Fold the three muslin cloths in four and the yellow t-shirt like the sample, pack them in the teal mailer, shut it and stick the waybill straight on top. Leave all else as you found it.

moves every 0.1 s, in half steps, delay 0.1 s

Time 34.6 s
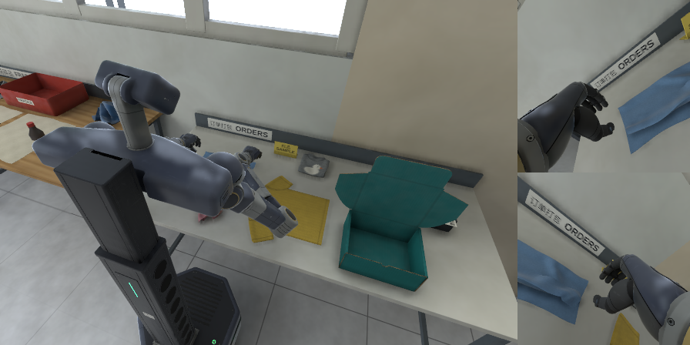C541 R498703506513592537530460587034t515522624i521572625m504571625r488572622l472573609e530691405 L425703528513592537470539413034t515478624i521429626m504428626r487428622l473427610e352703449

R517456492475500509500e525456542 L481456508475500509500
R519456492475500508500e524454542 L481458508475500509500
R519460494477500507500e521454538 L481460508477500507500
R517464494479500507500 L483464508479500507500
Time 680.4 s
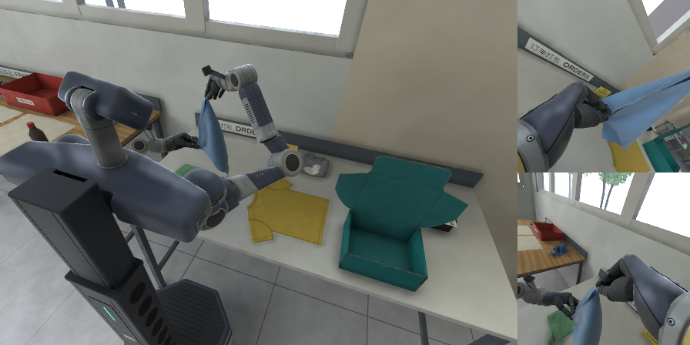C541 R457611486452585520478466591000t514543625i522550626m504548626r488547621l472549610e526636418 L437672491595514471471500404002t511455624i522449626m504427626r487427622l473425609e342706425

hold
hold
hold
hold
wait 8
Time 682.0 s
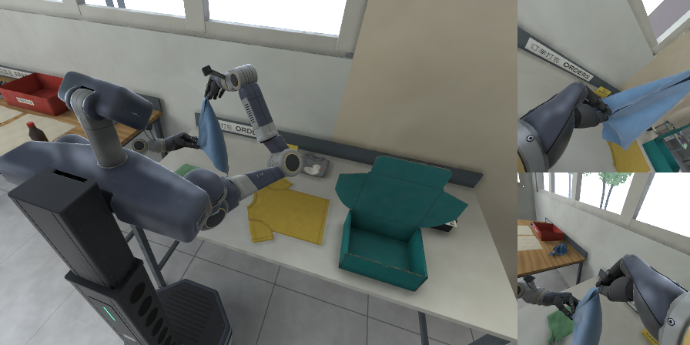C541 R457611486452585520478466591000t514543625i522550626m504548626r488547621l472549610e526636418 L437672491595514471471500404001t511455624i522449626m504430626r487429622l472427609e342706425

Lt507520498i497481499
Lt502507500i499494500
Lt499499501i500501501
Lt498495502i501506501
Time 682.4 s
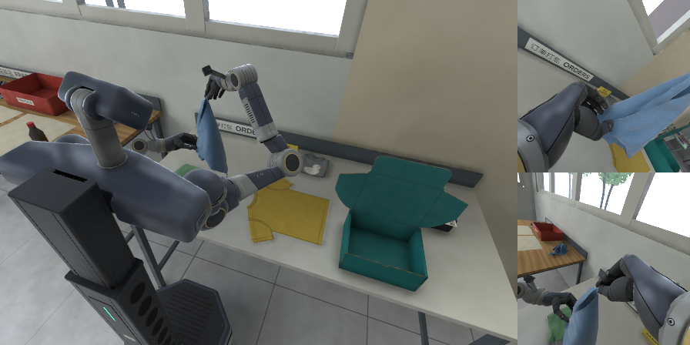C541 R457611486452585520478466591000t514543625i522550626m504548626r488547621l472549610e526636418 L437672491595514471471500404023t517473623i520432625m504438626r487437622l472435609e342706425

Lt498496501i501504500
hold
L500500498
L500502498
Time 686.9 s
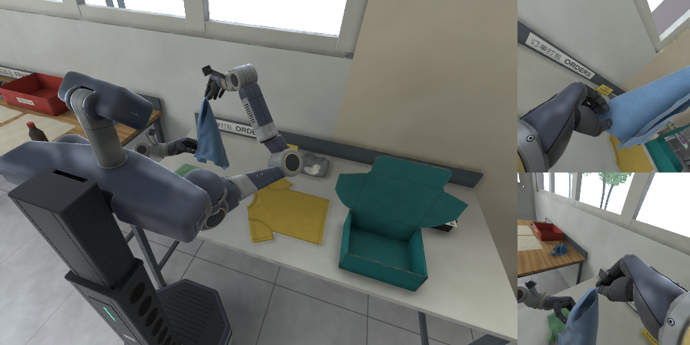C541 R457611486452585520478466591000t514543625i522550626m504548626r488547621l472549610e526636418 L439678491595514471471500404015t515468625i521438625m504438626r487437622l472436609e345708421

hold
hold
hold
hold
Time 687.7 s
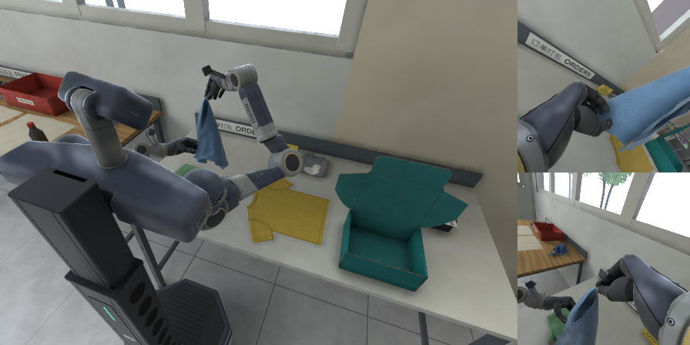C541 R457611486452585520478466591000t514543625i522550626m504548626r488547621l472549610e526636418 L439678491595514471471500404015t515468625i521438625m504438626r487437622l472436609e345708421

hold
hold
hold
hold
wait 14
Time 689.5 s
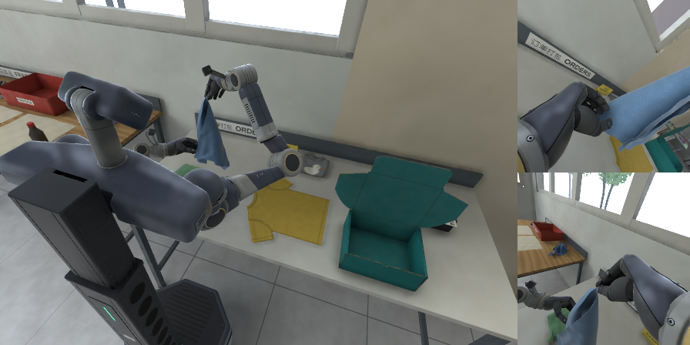C541 R457611486452585520478466591000t514543625i522550626m504548626r488547621l472549610e526636418 L439678491595514471471500404015t515468625i521438625m504438626r487437622l472436609e345708421

hold
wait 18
L494498499t500501500i500499500m500499500l500499500
L488494501
L484490503
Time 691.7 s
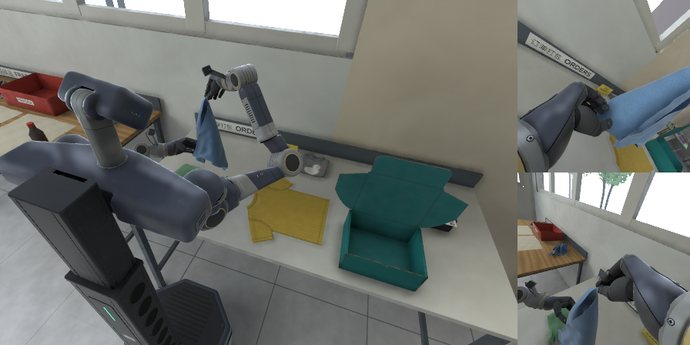C541 R457611486452585520478466591000t514543625i522550626m504548626r488547621l472549610e526636418 L438678491595514471470500404015t515468625i521438625m504438626r487437622l472435609e345708421

L482488502
L482484502
L485480499
L489476498
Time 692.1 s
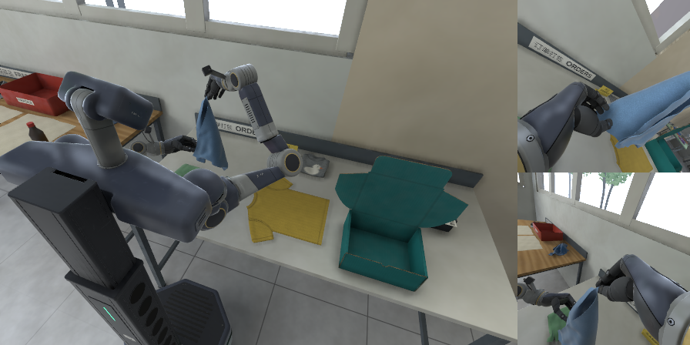C541 R457611486452585520478466591000t514543625i522550626m504548626r488547621l472549610e526636418 L435675492595514471471500404017t515469625i521437625m504437626r487437622l472435609e343707422

L491474496e481488516
L493470495
L493468495
L494468493
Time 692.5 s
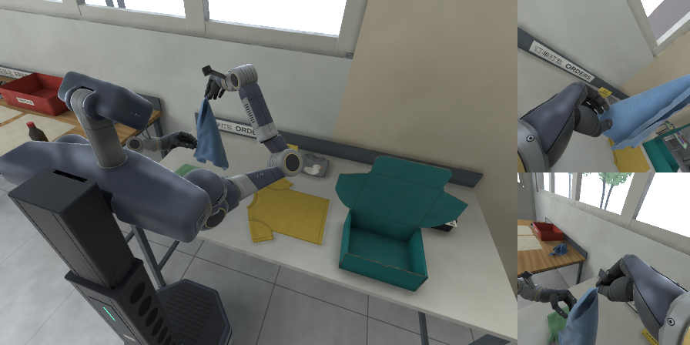C541 R457611486452585520478466591000t514543625i522550626m504548626r488547621l472549610e526636418 L433669491595514471471500404017t515469625i521437625m504437626r487437622l472435609e339704426

L494468493
L496466493
L496466491
L496468491
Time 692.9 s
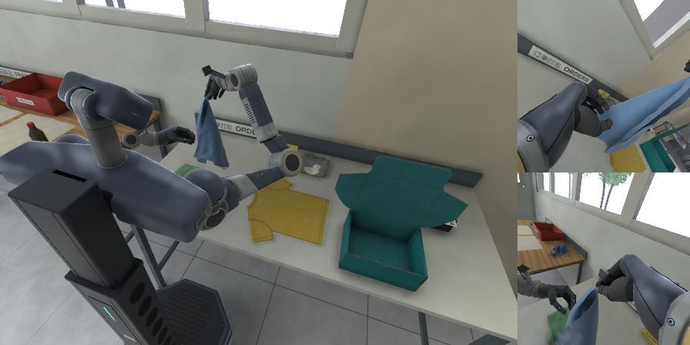C541 R457611486452585520478466591000t514543625i522550626m504548626r488547621l472549610e526636418 L432662490595514471471500404017t515469625i521437625m504437626r487437622l472435609e336702430

L496470491500496500500
L500470490500494500500
L502470489500494500500
L503472487500494500500
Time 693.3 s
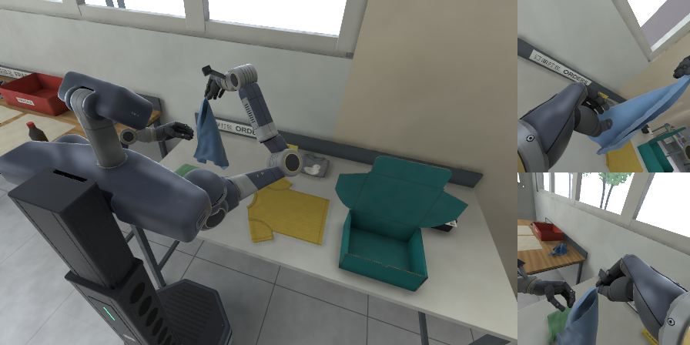C541 R457611486452585520478466591000t514543625i522550626m504548626r488547621l472549610e526636418 L431655489595514474473500404017t515469625i521437625m504437626r487437622l472435609e335700432

L503472487500494500500e491488514
L503470487502494500500e489486517
L505472487502494500500
L507472484500494500500
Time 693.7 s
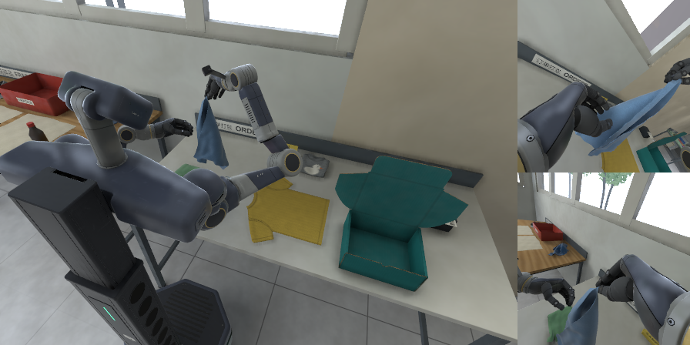C541 R457611486452585520478466591000t514543625i522550626m504548626r488547621l472549610e526636418 L432650487596514478477500403017t515469625i521437625m504437626r487437622l472435609e333698435

L509472484500494500500
L507474486500494500500
L507478486500496500500
L506484489500496500500
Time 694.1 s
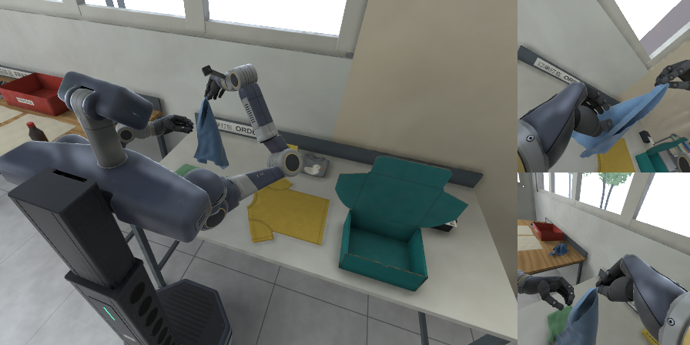C541 R457611486452585520478466591000t514543625i522550626m504548626r488547621l472549610e526636418 L434644484597514482482500402017t515469625i521437625m504437626r487437622l472435609e333696439

L505488493
hold
L499498496
hold
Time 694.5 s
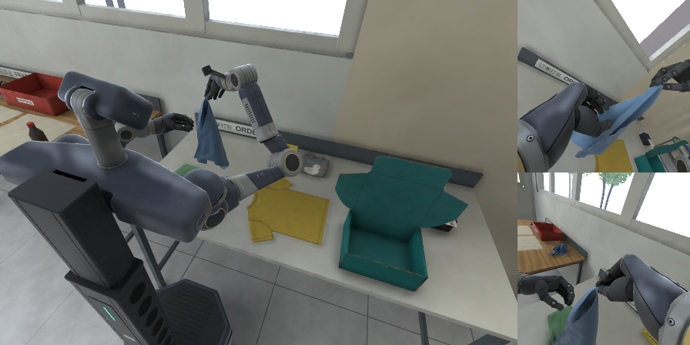C541 R457611486452585520478466591000t514543625i522550626m504548626r488547621l472549610e526636418 L435642483598514484484500401017t515469625i521437625m504437626r487437622l472435609e334694442

hold
hold
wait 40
L501494496500498500500t500503500i500497500m500497500r500497500l500497500
L501488496t500506500i500494500m500494500r500494500l500495500
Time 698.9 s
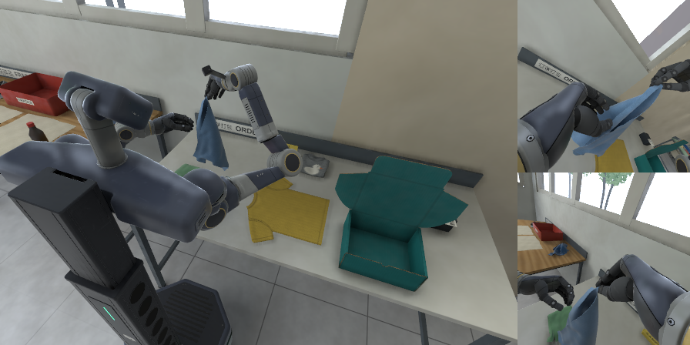C541 R457611486452585520478466591000t514543625i522550626m504548626r488547621l472549610e526636418 L435641483598514484484500401018t515470625i521437625m504437626r487437622l472434609e334694442

L503484495500496500500i500495500m500495500l500495500
L505480493500494500500
L505476493500494500500
L507474492500494500500
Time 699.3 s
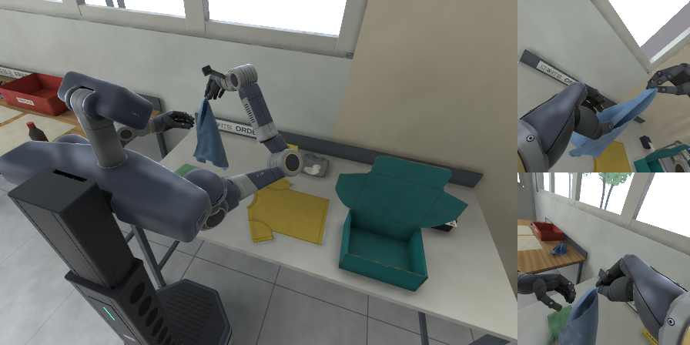C541 R457611486452585520478466591000t514543625i522550626m504548626r488547621l472549610e526636418 L436637482598514488488500401028t515475625i521432625m504432626r487431622l472429609e335692446

L508474492500492500500e505476532
L508476492500492500500e507476531
L510480492500492500500e510482528
L510482492500492500500e514484528
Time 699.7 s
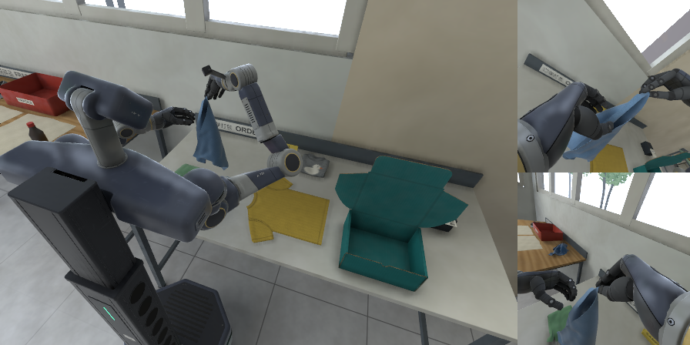C541 R457611486452585520478466591000t514543625i522550626m504548626r488547621l472549610e526636418 L438632481599514494494499400028t515475625i521432625m504432626r487431622l472429609e336687453

L511486494502494500500e515486523
L513488493502494500500
L516490497
L518492500
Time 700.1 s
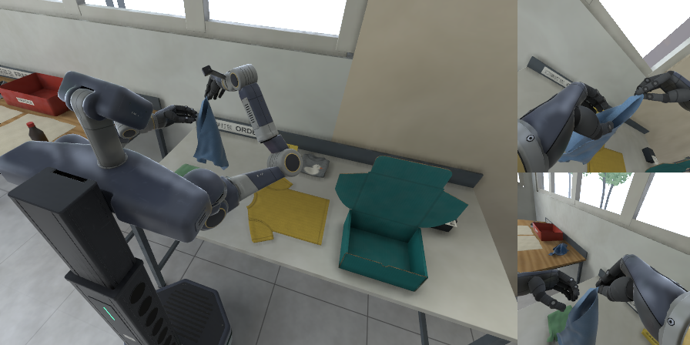C541 R457611486452585520478466591000t514543625i522550626m504548626r488547621l472549610e526636418 L440630480599514498498500400028t515475625i521432625m504432626r487431622l472429609e339684457

L520494506
L522494507
L523494509
L523496509
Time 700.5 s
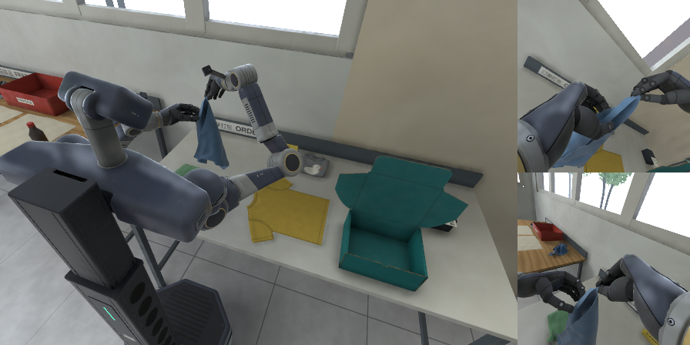C541 R457611486452585520478466591000t514543625i522550626m504548626r488547621l472549610e526636418 L445629482599514498498500400028t515475625i521432625m504432626r487431622l472429609e343682461

L523498509
L520500508
L518500506
L515498505
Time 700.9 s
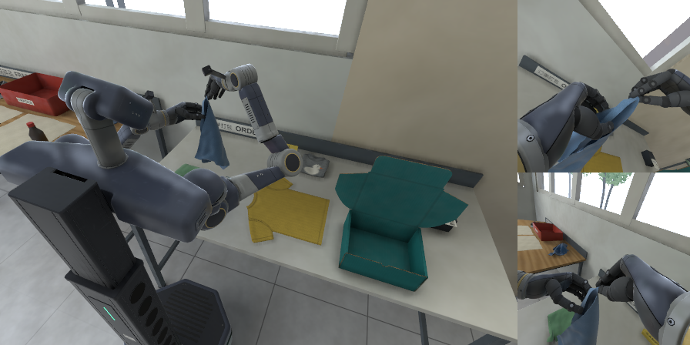C541 R457611486452585520478466591000t514543625i522550626m504548626r488547621l472549610e526636418 L450629485599514498498500400028t515475625i521432625m504432626r487431622l472429609e347681464

L511498504e504492507
L507498503
L502500502
hold
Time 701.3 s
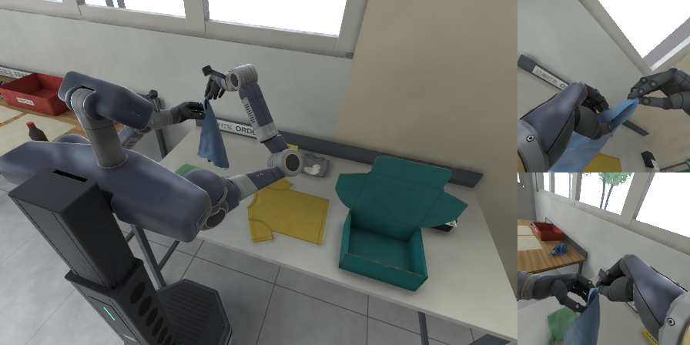C541 R457611486452585520478466591000t514543625i522550626m504548626r488547621l472549610e526636418 L452628486599514498498500400028t515475625i521432625m504432626r487431622l472429609e348680465

hold
L499498496
hold
hold
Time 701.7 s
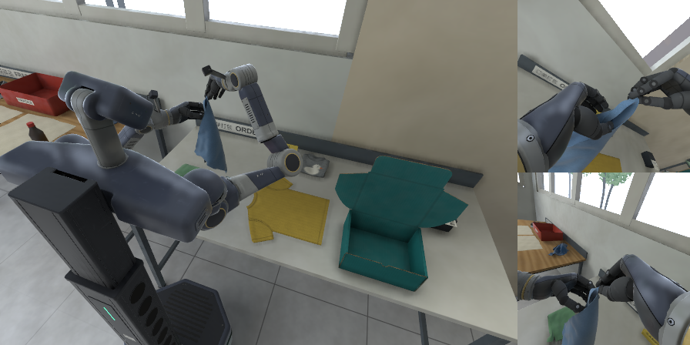C541 R457611486452585520478466591000t514543625i522550626m504548626r488547621l472549610e526636418 L452629486599514498498500400028t515475625i521432625m504432626r487431622l472429609e348680465

hold
hold
hold
hold
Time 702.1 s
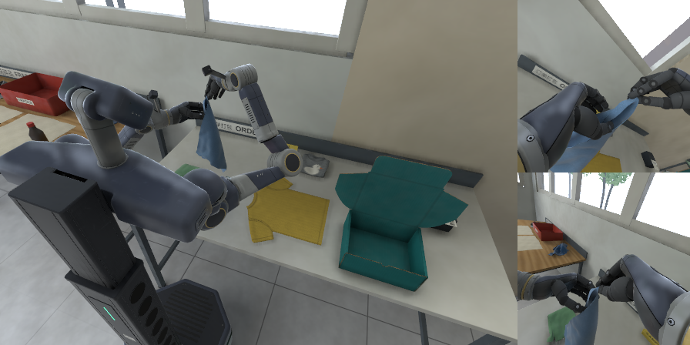C541 R457611486452585520478466591000t514543625i522550626m504548626r488547621l472549610e526636418 L452628486599514498498500400028t515475625i521432625m504432626r487431622l472429609e349680465

hold
hold
hold
hold
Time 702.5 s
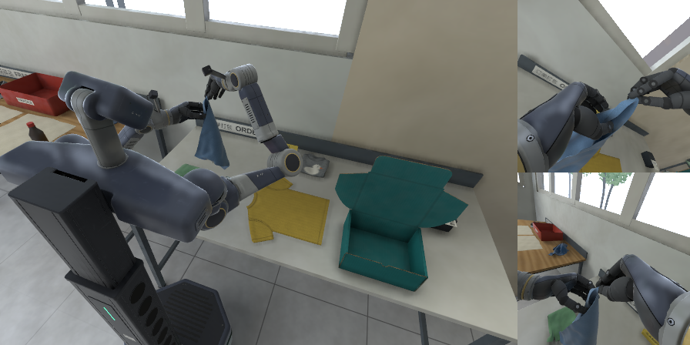C541 R457611486452585520478466591000t514543625i522550626m504548626r488547621l472549610e526636418 L452628486599514498498500400028t515475625i521432625m504432626r487431622l472429609e349680465

hold
hold
hold
hold
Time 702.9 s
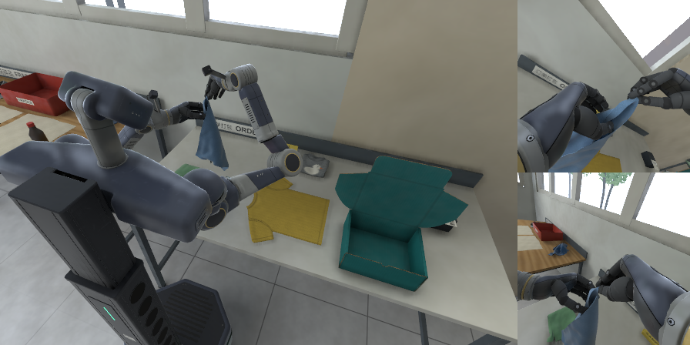C541 R457611486452585520478466591000t514543625i522550626m504548626r488547621l472549610e526636418 L452628486599514498498500400028t515475625i521432625m504432626r487431622l472429609e349680465

hold
hold
hold
hold
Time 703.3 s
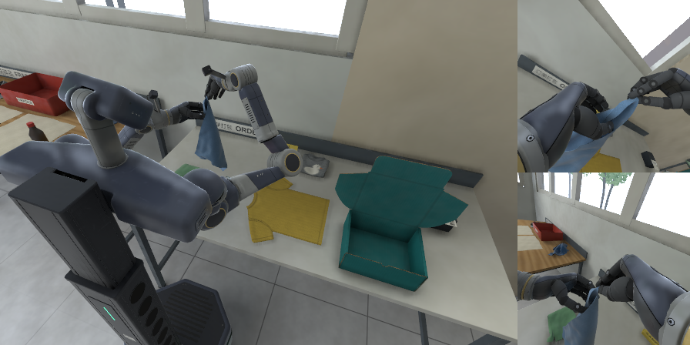C541 R457611486452585520478466591000t514543625i522550626m504548626r488547621l472549610e526636418 L452628486599514498498500400028t515475625i521432625m504432626r487431622l472429609e349680465

hold
hold
hold
hold
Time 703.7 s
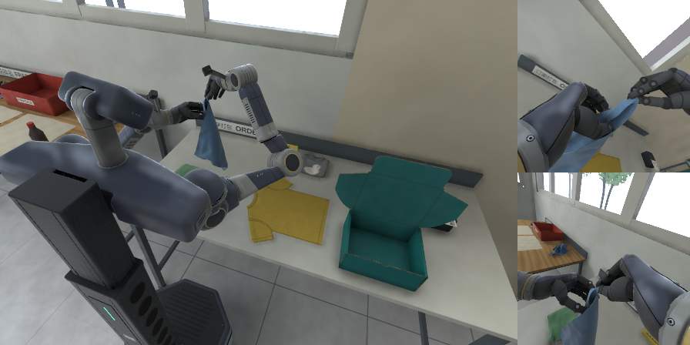C541 R457611486452585520478466591000t514543625i522550626m504548626r488547621l472549610e526636418 L452628486599514498498500400028t515475625i521432625m504432626r487431622l472429609e349680465

hold
hold
hold
hold
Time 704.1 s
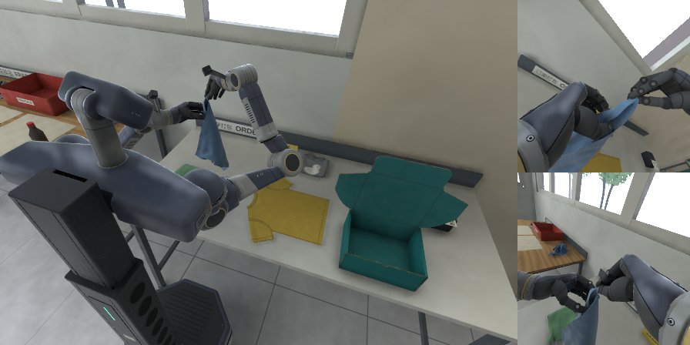C541 R457611486452585520478466591000t514543625i522550626m504548626r488547621l472549610e526636418 L452628486599514498498500400028t515475625i521432625m504432626r487431622l472429609e349680465

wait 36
L498502498
L497506497
L497510495
L497512495
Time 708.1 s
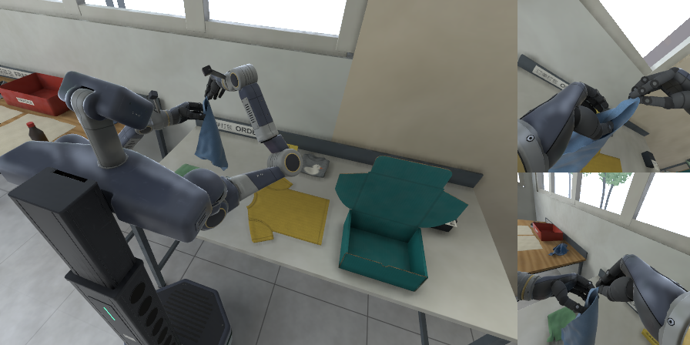C541 R457611486452585520478466591000t514543625i522550626m504548626r488547621l472549610e526636418 L452629486599514498498500400028t515475625i521432625m504432626r487431622l472429609e348680464

L495516495
L495518495
L495518495
L493518495
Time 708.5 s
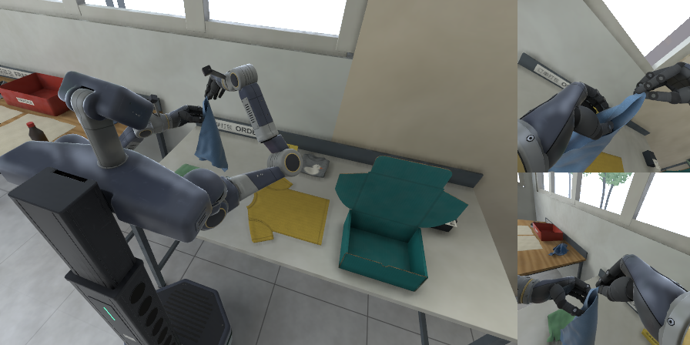C541 R457611486452585520478466591000t514543625i522550626m504548626r488547621l472549610e526636418 L451633485599514498498500400028t515475625i521432625m504432626r487431622l472429609e347684461

L493520495
L495520495
L495520495e489514480
L494520493
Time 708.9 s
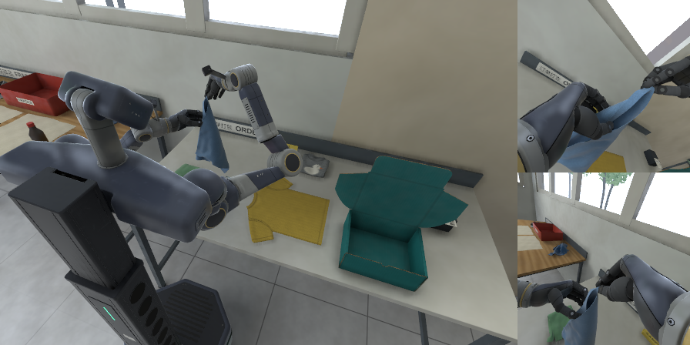C541 R457611486452585520478466591000t514543625i522550626m504548626r488547621l472549610e526636418 L450637485599514498498500400028t515475625i521432625m504432626r487431622l472429609e346689457

L492518493
L495520495
L493520497
L495520495
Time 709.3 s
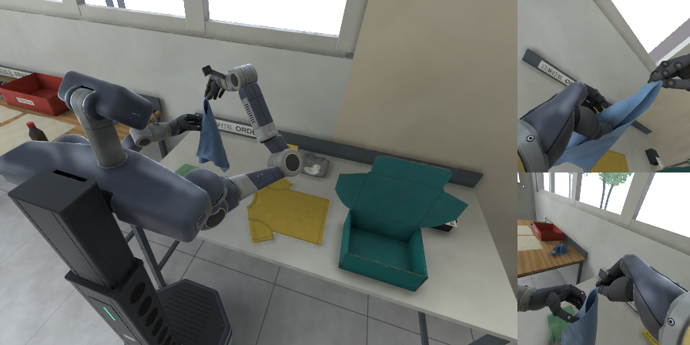C541 R457611486452585520478466591000t514543625i522550626m504548626r488547621l472549610e526636418 L449642484599514498498500400028t515475625i521432625m504432626r487431622l472429609e344692452

L493518495
L495518495
L493520495
L495520495
